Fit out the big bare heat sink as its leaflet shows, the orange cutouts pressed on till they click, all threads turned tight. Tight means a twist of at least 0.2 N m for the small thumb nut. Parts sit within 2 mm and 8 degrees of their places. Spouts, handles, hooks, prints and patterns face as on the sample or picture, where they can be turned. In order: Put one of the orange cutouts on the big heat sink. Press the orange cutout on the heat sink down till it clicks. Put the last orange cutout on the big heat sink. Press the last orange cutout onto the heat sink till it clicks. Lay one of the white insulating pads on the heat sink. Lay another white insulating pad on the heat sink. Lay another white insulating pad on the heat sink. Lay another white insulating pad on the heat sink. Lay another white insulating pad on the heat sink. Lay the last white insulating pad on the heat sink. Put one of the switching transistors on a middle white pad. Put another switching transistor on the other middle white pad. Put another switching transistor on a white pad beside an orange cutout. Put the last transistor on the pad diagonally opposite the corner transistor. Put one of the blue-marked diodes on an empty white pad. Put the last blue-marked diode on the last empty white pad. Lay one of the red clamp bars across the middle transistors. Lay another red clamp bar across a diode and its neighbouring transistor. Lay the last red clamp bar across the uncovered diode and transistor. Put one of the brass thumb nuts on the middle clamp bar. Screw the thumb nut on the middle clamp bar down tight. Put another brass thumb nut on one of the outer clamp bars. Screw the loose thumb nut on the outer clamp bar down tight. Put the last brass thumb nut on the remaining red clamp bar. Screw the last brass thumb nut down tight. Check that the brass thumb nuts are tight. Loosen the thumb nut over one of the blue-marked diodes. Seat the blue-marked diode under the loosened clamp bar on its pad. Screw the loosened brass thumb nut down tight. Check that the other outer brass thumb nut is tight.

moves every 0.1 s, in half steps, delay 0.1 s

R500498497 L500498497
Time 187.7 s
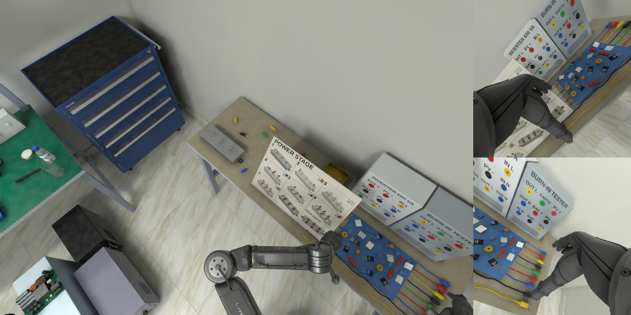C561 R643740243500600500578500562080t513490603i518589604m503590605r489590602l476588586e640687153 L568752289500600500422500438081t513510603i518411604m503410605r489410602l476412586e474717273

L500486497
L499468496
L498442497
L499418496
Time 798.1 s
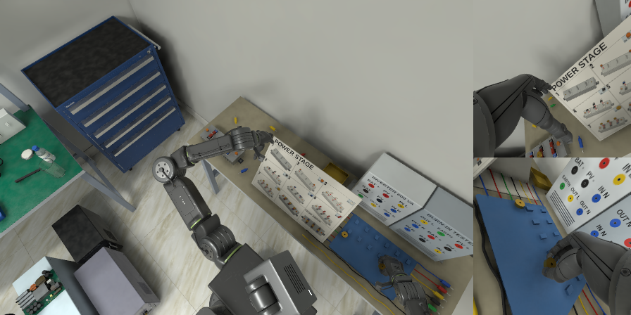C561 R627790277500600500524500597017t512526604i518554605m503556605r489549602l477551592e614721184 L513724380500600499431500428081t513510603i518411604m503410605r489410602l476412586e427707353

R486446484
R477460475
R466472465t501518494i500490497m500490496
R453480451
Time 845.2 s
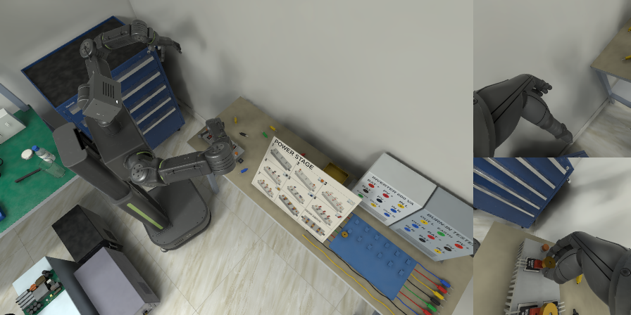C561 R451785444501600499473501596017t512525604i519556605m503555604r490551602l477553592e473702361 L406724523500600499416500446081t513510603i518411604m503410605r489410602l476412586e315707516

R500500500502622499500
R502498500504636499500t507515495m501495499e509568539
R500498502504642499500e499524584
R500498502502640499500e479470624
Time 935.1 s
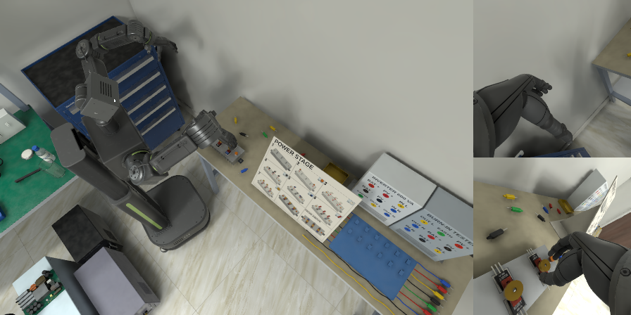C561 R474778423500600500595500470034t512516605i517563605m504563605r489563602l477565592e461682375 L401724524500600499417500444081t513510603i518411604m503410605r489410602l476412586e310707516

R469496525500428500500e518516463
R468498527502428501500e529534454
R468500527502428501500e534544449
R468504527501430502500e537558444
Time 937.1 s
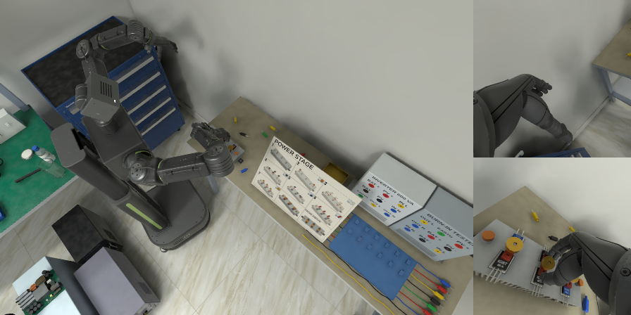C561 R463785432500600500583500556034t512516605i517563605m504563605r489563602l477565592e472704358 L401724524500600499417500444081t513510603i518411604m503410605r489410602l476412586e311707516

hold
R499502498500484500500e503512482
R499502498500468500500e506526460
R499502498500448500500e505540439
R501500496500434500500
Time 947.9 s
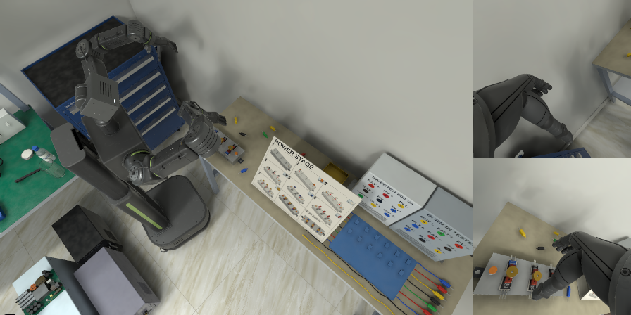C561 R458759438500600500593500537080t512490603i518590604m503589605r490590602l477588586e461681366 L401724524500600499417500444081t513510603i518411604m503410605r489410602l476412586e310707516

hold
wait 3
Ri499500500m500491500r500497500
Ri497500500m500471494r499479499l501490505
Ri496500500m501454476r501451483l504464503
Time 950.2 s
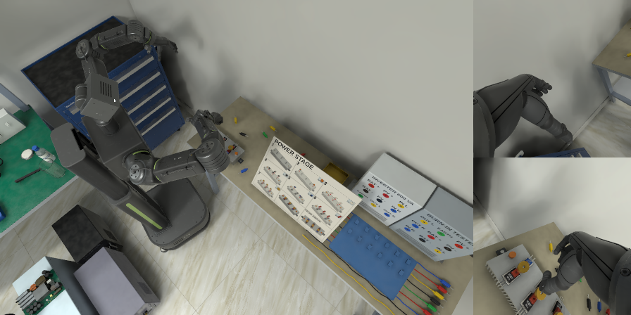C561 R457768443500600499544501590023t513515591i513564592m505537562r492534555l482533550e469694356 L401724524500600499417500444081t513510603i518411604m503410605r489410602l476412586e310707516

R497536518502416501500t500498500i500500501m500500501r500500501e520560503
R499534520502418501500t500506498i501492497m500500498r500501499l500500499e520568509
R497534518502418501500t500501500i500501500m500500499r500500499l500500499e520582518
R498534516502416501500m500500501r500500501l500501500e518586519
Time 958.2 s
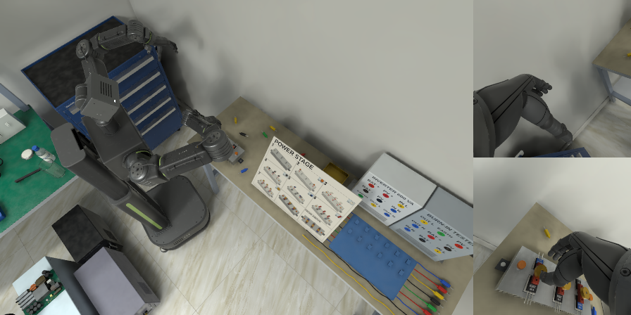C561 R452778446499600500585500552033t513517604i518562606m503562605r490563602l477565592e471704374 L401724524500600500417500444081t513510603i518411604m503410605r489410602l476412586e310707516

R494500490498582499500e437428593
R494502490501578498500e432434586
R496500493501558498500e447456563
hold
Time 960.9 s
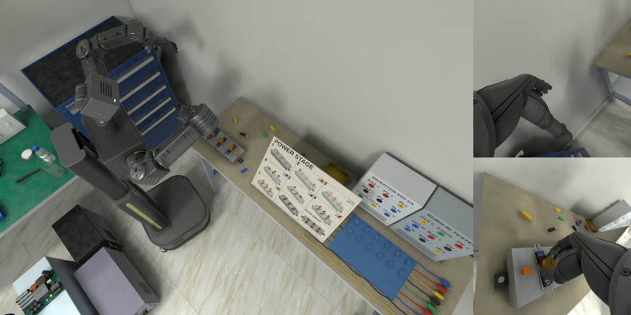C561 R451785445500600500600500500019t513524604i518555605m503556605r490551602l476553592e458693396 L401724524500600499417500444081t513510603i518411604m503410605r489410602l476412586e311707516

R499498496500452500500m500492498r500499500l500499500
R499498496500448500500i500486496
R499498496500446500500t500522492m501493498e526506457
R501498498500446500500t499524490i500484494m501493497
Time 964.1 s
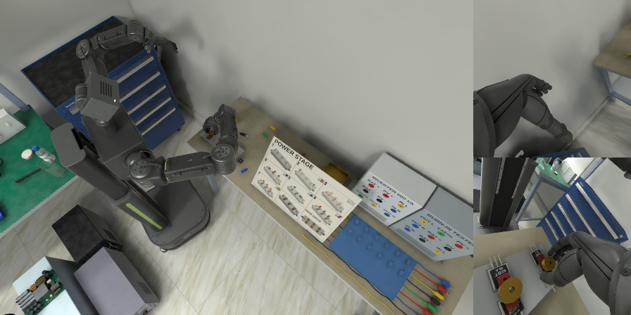C561 R451785445501600500404501528034t512517604i518563605m503562605r490562602l476563592e474723369 L401724524500600499417500444081t513510603i518411604m503410605r489410602l476412586e310707516

hold
Rl500501500
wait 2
R499482498500502500500
R501466498500506500500
R502458501500510500500
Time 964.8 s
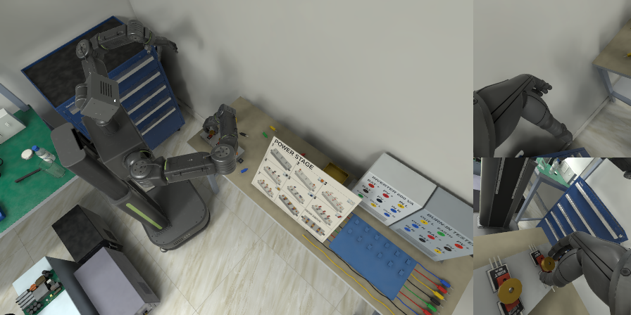C561 R451784445501600500404501529034t512516604i517563605m503563605r490563602l477565592e474722369 L401724524500600499417500444081t513510603i518411604m503410605r489410602l476412586e310707516

R503462503500512500500
R503476503500510500500
hold
hold
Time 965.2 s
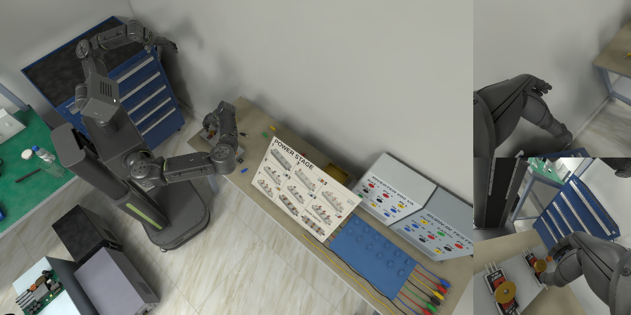C561 R452778445501600500406501534034t512516604i517563605m503563605r490563602l477565592e474720368 L401724524500600499417500444081t513510603i518411604m503410605r489410602l476412586e310707516

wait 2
Rt500499500i500502500m500499500
Rt500494501i499508501m500491496r500495498l500499500
Rt500484501i497517501m501479482r500483489l502487497
Rt500478500i496522499m502475466r502471469l505472484
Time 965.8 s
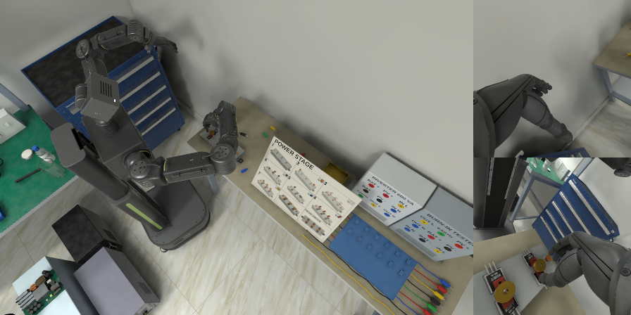C561 R452778445501600500406501535037t512512605i517568606m503557603r490560601l477564592e474719368 L401724524500600499417500444081t513510603i518411604m503410605r489410602l476412586e310707516

Rt501480498i497517497m501484467r502476463l505470466
Rr502489470l502483465
Rm500499492l501496478
Rm500500495r500499494l500501491
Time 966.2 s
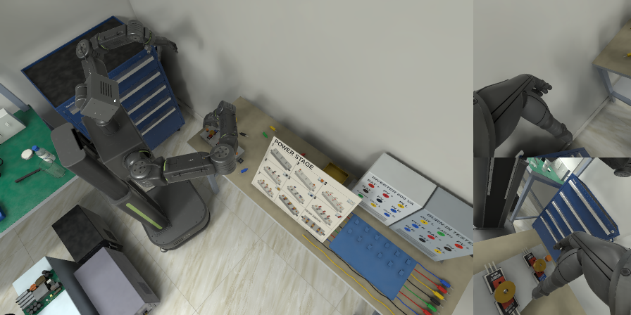C561 R452778445501600500406501535058t513491604i513586605m505536567r492533561l482532556e474719368 L401724524500600499417500444081t513510603i518411604m503410605r489410602l476412586e310707516

Rr500501496l500500496
Rt499506501i499498500
R503502503500508500500t500510499i500493497r500501498
R508506508500518500500t500513494i500490490e500500500
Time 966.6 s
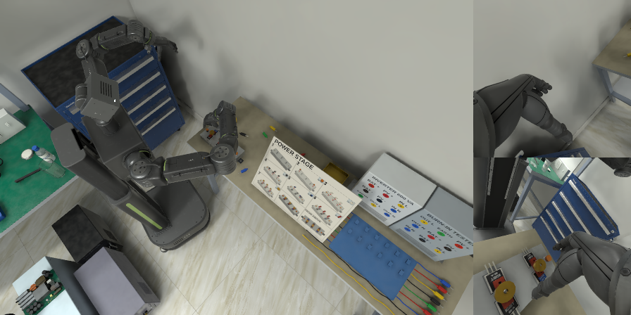C561 R452778445501600500406501535054t513493604i513583606m505536563r492534556l482532550e474719368 L401724524500600499417500444081t513510603i518411604m503410605r489410602l476412586e310707516

R512510511500526500500t500513488i500491489e500498500
R512512511500530500500t500510488i500491488e501500498
R512514511500530500500t501511492i501490494e501502498
R512514511500530500500t501509497i501494498e501502498
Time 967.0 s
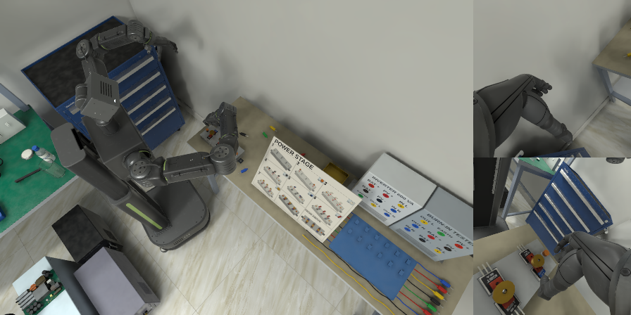C561 R454780448500600499412501548031t513509593i513568593m505536563r492533556l482532550e474719367 L401724524500600499417500444081t513510603i518411604m503410605r489410602l476412586e310707516

R512514511502530501500t500506499i501494498m500500499r500500499l500501499e501500498
R510514509502530501500t499500500i500498500l500501500
R507516506502528501500t500502500i500497500
R505518503500524500500
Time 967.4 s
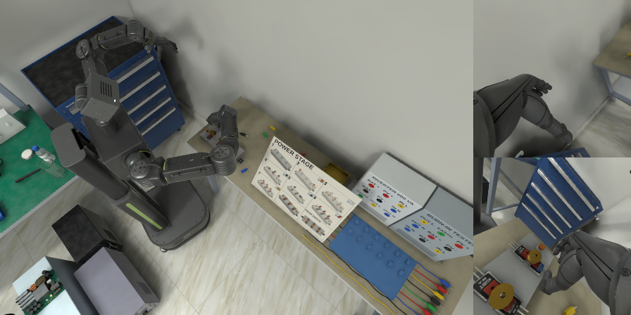C561 R456782450500600500422500563021t513515591i514562591m505536562r492533555l482533550e474719366 L401724524500600499417500444081t513510603i518411604m503410605r489410602l476412586e310707516

R502512501500516500500i500498499
R500506500t501508498i502491497m500500499r500501499l501500499
Rt500501500i500501500m500500501r500500501l501500500
Rt500499500i499502501r500500501
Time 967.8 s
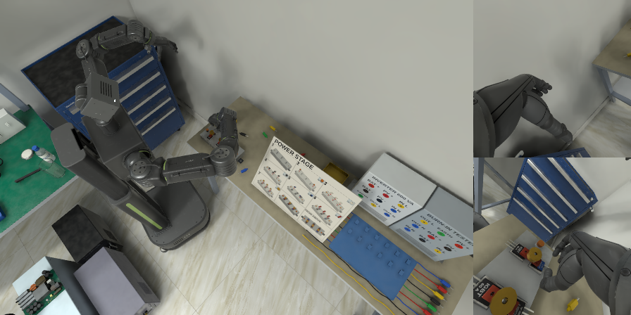C561 R456785451500600500428500570013t514521590i515556590m505536562r492534555l482533550e474719366 L401724524500600499417500444081t513510603i518411604m503410605r489410602l476412586e310707516

hold
Rt500499500
R499506498
R499514498501502498500
R499520496
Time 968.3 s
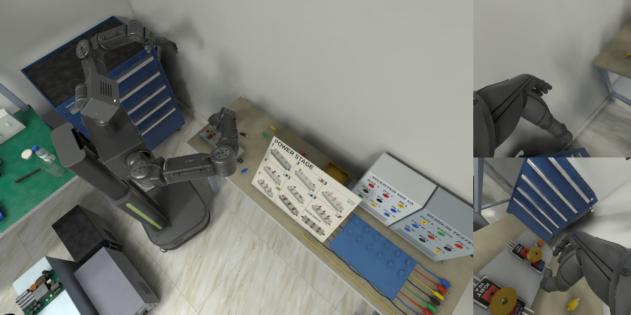C561 R456785451500600500428500570017t514519590i514560591m505536563r492534556l483533550e474719366 L401724524500600499417500444081t513510603i518411604m503410605r489410602l476412586e310707516

R499520496
R499514496
hold
hold
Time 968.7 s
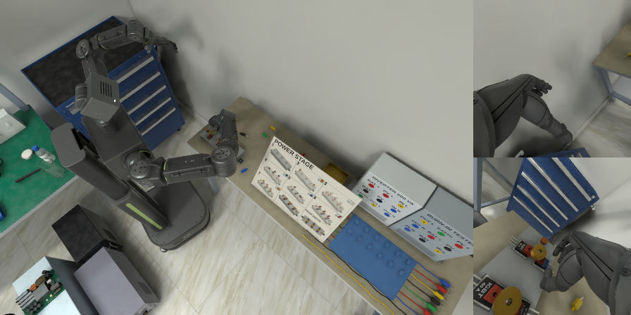C561 R456788450500600500429501570017t514519590i514560591m505536563r492534556l483533550e474721366 L401724524500600499417500444081t513510603i518411604m503410605r489410602l476412586e310707516

hold
R501506498
R501512498
R501516498
R499514498
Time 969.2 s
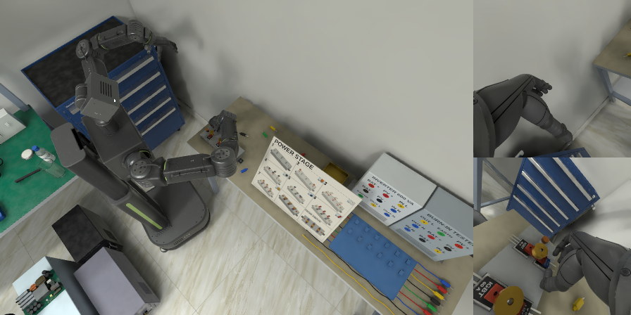C561 R456789450500600500429501570017t514519590i514560591m505536563r492534556l483533550e474722366 L401724524500600499417500444081t513510603i518411604m503410605r489410602l476412586e310707516

R499510498
R499508498
hold
hold
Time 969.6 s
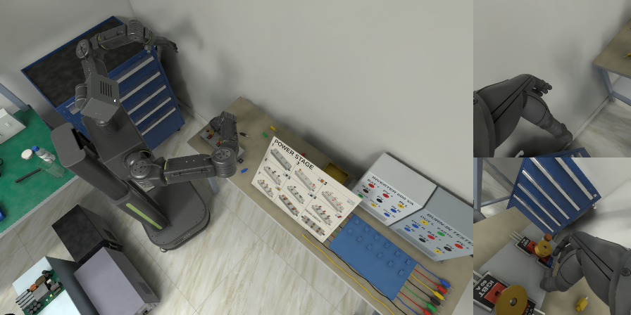C561 R456792450500600500429501570017t514519590i514560591m505536563r492534556l483533550e474723366 L401724524500600499417500444081t513510603i518411604m503410605r489410602l476412586e310707516

hold
Rt501505500i501495500
hold
Ri501495500
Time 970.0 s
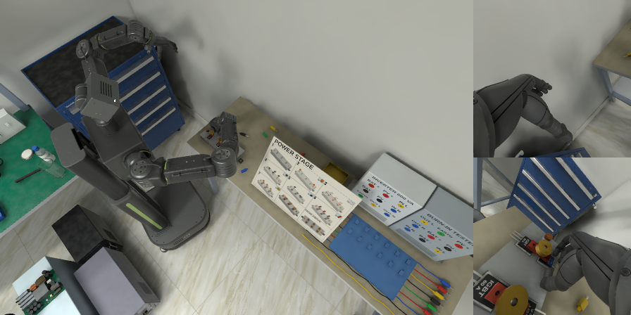C561 R456792450501600500429501570013t514521591i514558592m505536563r492534556l483533550e474723366 L401724524500600499417500444081t513510603i518411604m503410605r489410602l476412586e310707516

Rt500502500i500497500
hold
Rt500499500
Rt500500499i501497499m500500499r500500499l500500499
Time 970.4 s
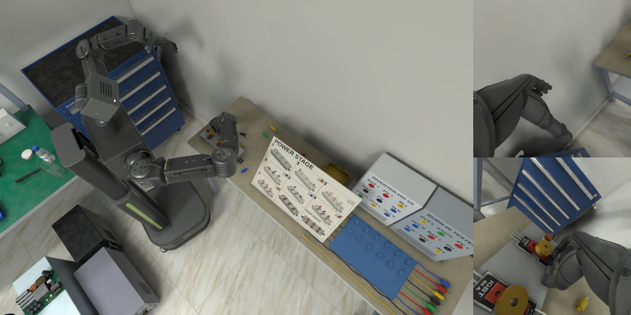C561 R456792450500600500429501570009t514524591i515555592m505536563r492534556l483533550e474723366 L401724524500600499417500444081t513510603i518411604m503410605r489410602l476412586e310707516

Rt500503498i501494497m501500497r500500497l500500498
Rt500505498i501493497
Rm500500497r500500497l500500498
Rt500507498i501493497m500500497l500500498
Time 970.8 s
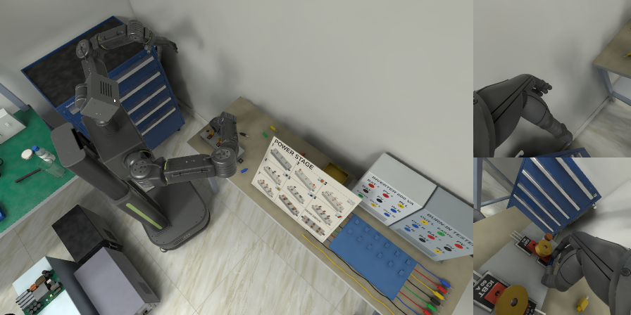C561 R456792450501600500429501570008t514524590i515553591m506536560r492534553l482533548e474723366 L401724524500600499417500444081t513510603i518411604m503410605r489410602l476412586e310707516

Rr500500498
Rt501503499i501496499m500500499r500500499
Rt500499500i500499500m500500502r500500501l500500501
Ri500501500
Rt500498500i500502500
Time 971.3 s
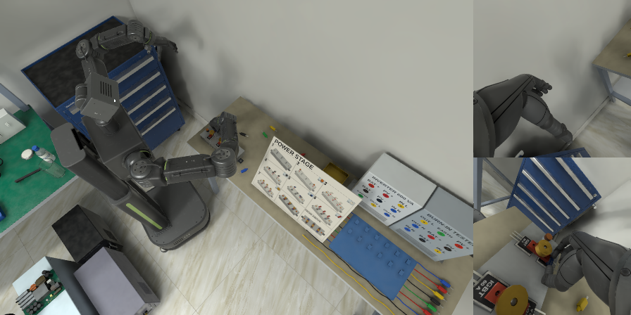C561 R456792450501600500429501570008t514524590i515553592m505536559r492533552l482533547e474723366 L401724524500600499417500444081t513510603i518411604m503410605r489410602l476412586e310707516

Rt500497500i500503499
Rt500496500i500503500
Rt499498500i499503500m500500501r500500501l500500501
Ri499503500m500500502r500500502
R499496498l500500501
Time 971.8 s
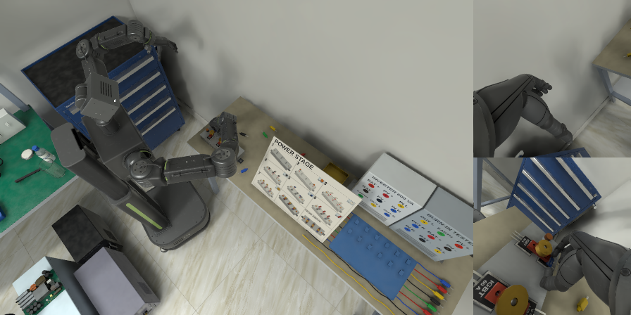C561 R456792450500600500429501570014t514520590i515557591m505536560r492533553l482533548e474723366 L401724524500600499417500444081t513510603i518411604m503410605r489410602l476412586e310707516

R499490498i500501500l500500501
R499480498m500500501r500500501
R499470498l500499501e499480502
R499458498
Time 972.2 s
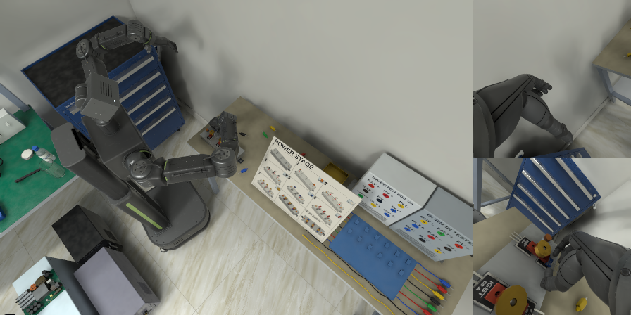C561 R456791450500600500429501570015t514520590i514559591m505536562r492533554l482533549e474723366 L401724524500600499417500444081t513510603i518411604m503410605r489410602l476412586e310707516

R501448498
R501442498
R499446498
R499460498
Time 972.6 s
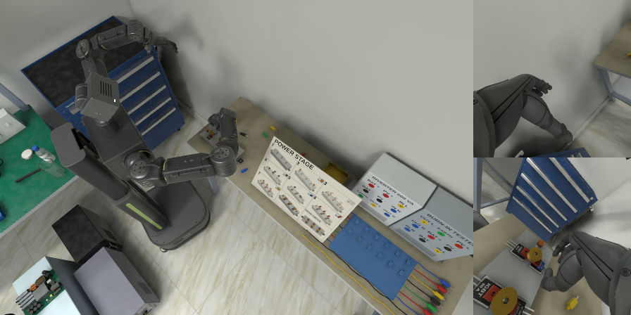C561 R456783450501600500429501570015t514520590i514559591m505536562r492533555l482532550e474718365 L401724524500600499417500444081t513510603i518411604m503410605r489410602l476412586e310707516

R499478498
hold
hold
hold
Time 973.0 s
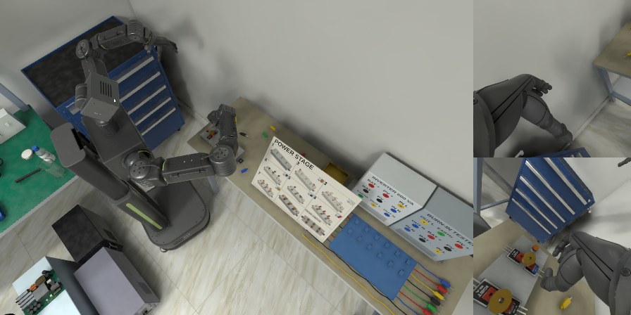C561 R456778450501600500429501570015t514520590i514559591m505536562r492533555l482532550e474716364 L401724524500600499417500444081t513510603i518411604m503410605r489410602l476412586e310707516

R499498498
Rt501498504i499503505m500500504r500500501
Rt501490511i500513512m499502518r499499511l501499505
Rt500479514i501523513m498519535r498509533l501501523
Rt500475509i503525507m498546537r497539545l498522539
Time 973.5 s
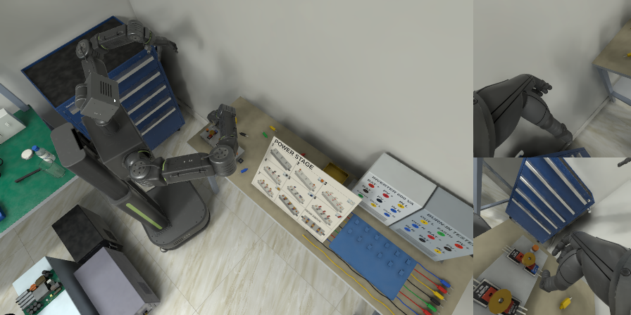C561 R456778450500600500429501570026t514514598i513568601m505536575r492532562l482531553e474716364 L401724524500600499417500444081t513510603i518411604m503410605r489410602l476412586e310707516

Rt499480502i504515501m499545523r498554534l493550531
Rt499489499i503507499m500531508r499546513l494552512
Rm500516500r501521500l497531498
Rr500509498l500511496
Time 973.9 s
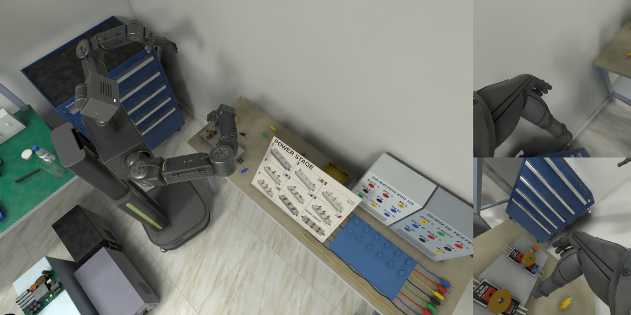C561 R456778450500600500429501570080t513491604i517589604m503584606r489585604l477580589e474716364 L401724524500600499417500444081t513510603i518411604m503410605r489410602l476412586e310707516

Rm500504499r500504499l500505497
R496500493t500510501i500495501m500495499r500496499l500496502
R489500487t500515501i500489501m500488500r500489500l500491504
R483500479t500514501i500487501m500488500r500489500l500489504
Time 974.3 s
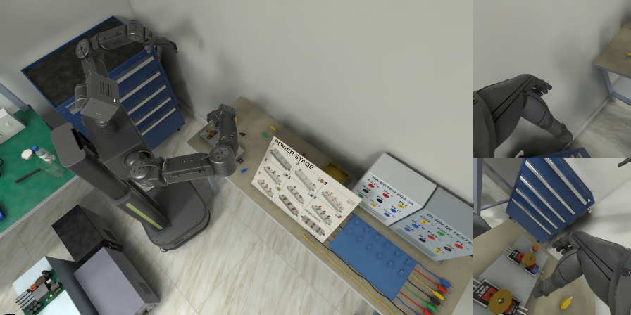C561 R456778450500600500429501570078t513495604i517586605m503586605r490586602l477583589e474716364 L401724524500600499417500444081t513510603i518411604m503410605r489410602l476412586e310707516

R477498471t499512500i500488500m500488500r500488500l500489502e500488477
R477498471t499513500i500489500m500488500r500489500l500492501
R478500474t500506500i500489500m500488500r500489500l500495500
R484500481t500505500i500496500m500495500r500495500l500495500
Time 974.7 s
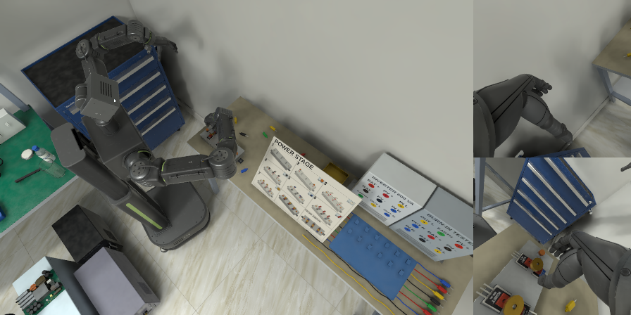C561 R453778447501600500429501570049t512510605i517571605m503572605r490572602l477570592e474714361 L401724524500600499417500444081t513510603i518411604m503410605r489410602l476412586e310707516

Rt500503500i500495500m500495500r500495500
R496500493499500502500r500496500
Rt500502500m500498500
Rm500499500
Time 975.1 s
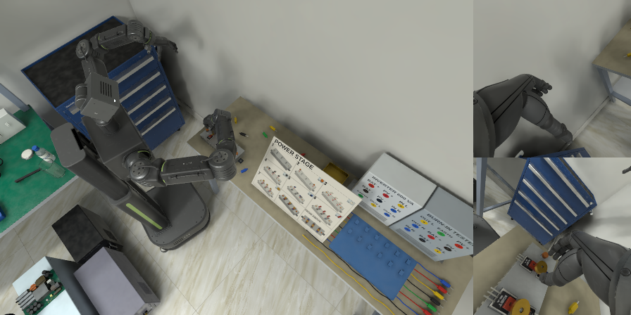C561 R451778444500600500429500570036t512515605i517564606m503564605r490565602l477565592e474714359 L401724524500600499417500444081t513510603i518411604m503410605r489410602l476412586e310707516

Ri500499500
R499504498
R499514498
R499524498
R501528498
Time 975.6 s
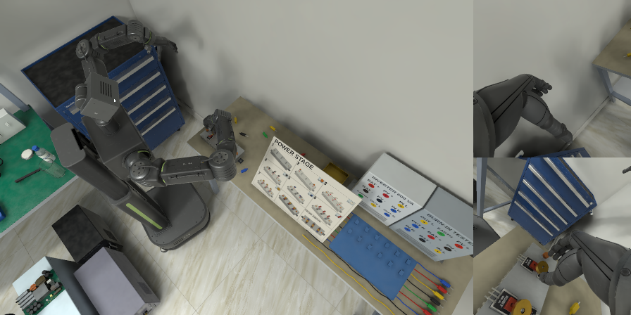C561 R451779444500600500429500570034t512516605i517563606m503563605r490563602l477565592e474715359 L401724524500600499417500444081t513510603i518411604m503410605r489410602l476412586e310707516

R501526498
R501522498
R499514498
hold
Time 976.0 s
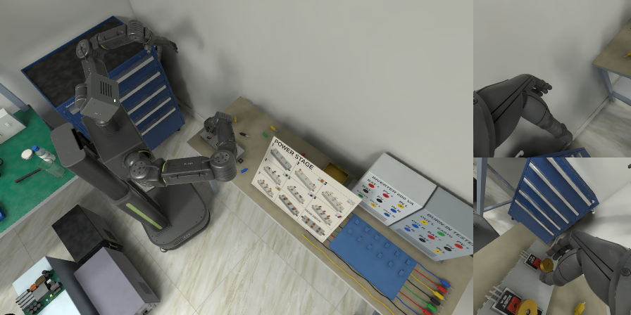C561 R451784444500600500429500570034t512516605i517563606m503563605r490563602l477565592e474717360 L401724524500600499417500444081t513510603i518411604m503410605r489410602l476412586e310707516

hold
hold
R499500498501508498500
R499502498502514499500
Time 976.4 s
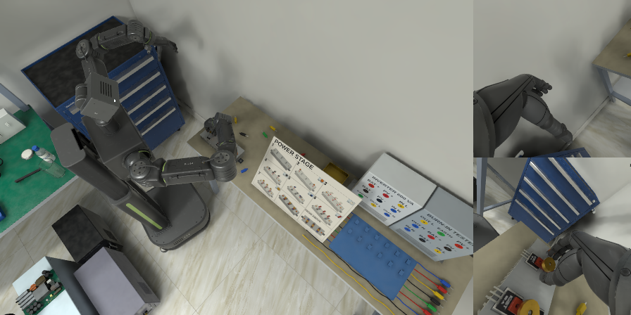C561 R451785444500600500429500570034t512516605i517563606m503563605r490563602l477565592e474718360 L401724524500600499417500444081t513510603i518411604m503410605r489410602l476412586e310707516

R499502498502514501500e499488496
Rt500503500i500497500m500497500r500497500l500497500
R501498498500502500500t500509500i500491500m500491500r500491500l500492500
Rt500504500i500497500m500498500r500494500l500493500
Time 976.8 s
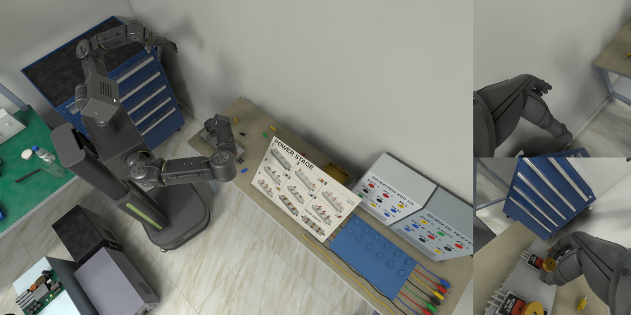C561 R451785444500600500434500575033t512516605i517562606m503562605r490563602l477564592e474716359 L401724524500600499417500444081t513510603i518411604m503410605r489410602l476412586e310707516

Rt501516496i500492498m500496499r500493500l500493500
R499500498500502500500t500500499i500495500m500496500l500497500
Rt500499500i501500500r500496500l500497500
R499498498500506500500i500501500m500495500
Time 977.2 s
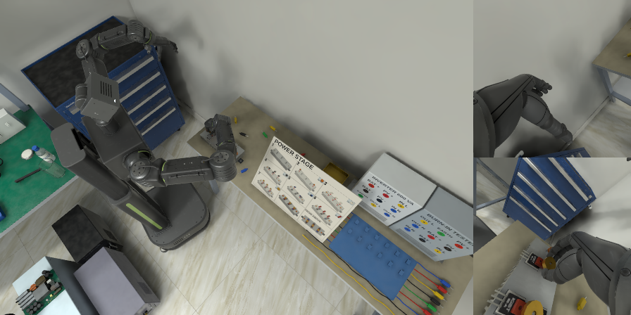C561 R451785444500600500434500575020t512523604i518556605m503556605r490554603l476556592e474716359 L401724524500600499417500444081t513510603i518411604m503410605r489410602l476412586e310707516

R499500498500532500500t501513497i500493498m500498499r500497500l501496500
R499500498499564498500t503526491i499486496m500496498
R499500498501584498500t503523492i499488496
R495498497500584500500t504524491i499486495m500494497e484426514
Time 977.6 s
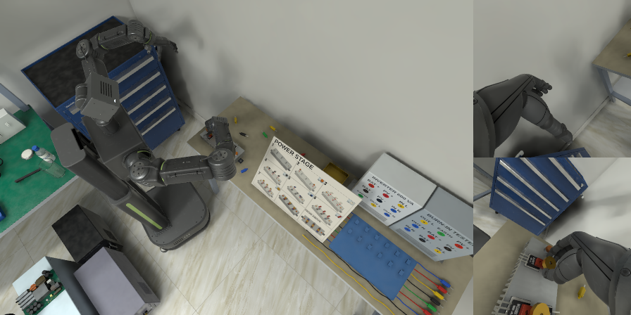C561 R451785444501600499453501588018t512525604i518555605m503555605r490550602l477552592e474712358 L401724524500600500417500444081t513510603i518411604m503410605r489410602l476412586e310707516

R494498498501578502500t504526489i499483494m501493497e498488493
R496500499501580502500t505528487i499481493m501492496
R498498499502594501500t507532484i499480492m501491496
R498498499502612499500
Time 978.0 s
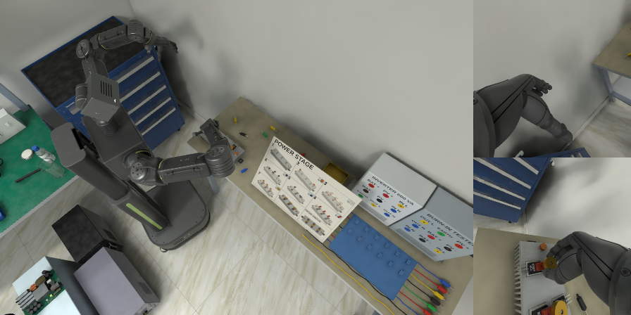C561 R450785444500600499497501600017t510526603i518555605m503555605r490550602l477551592e473706358 L401724524500600499417499444081t513510603i518411604m503410605r489410602l476412586e311707516

R499498502502626499500t508530485m500490496e505552551
R499498504502632499500e498520586
R499498504501632498500e483474622
R499498502501626498500e464440639
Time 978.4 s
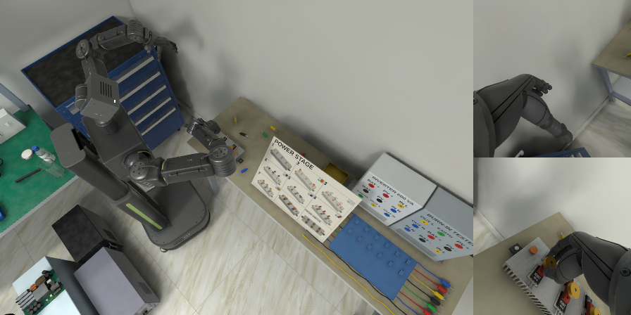C561 R450785444499600500563500577017t511526603i517556605m502555605r490550602l477551592e474714364 L401724524500600500417500444081t513510603i518411604m503410605r489410602l476412586e310707516

R501498502499606498500e455428627
R502498501499582498500e453432599
R502498501499566498500e455444579
R502496499498558499500e453450568
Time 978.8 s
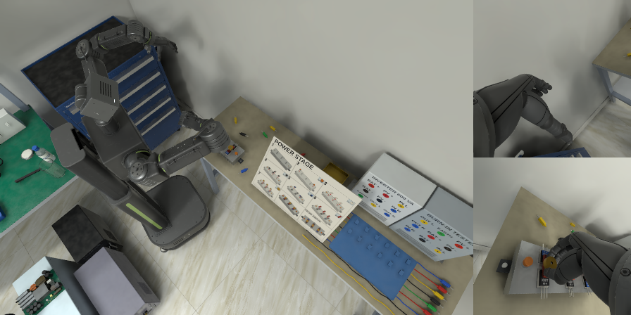C561 R450785445500600500596500529017t509526603i517555605m502555605r490550602l477551592e468704384 L401724524500600500417500444081t513510603i518411604m503410605r489410602l476412586e311707516

R502498499498556499500t510531485e453454562
R502498499498556499500e449456559
R501498498500556500500e449460555
R501498498500556500500e447462552
